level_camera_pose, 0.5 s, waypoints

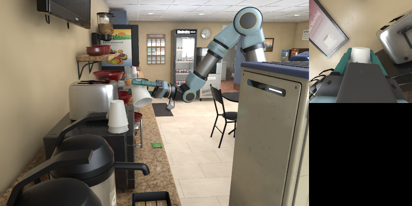R -88 158 882, -95 -16 -25, -29 68 67, 54. Camera 1502, 0 25 97, 100 0 0
R478539470405484475471568567054

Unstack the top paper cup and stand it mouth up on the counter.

R485566478403500474497599510054
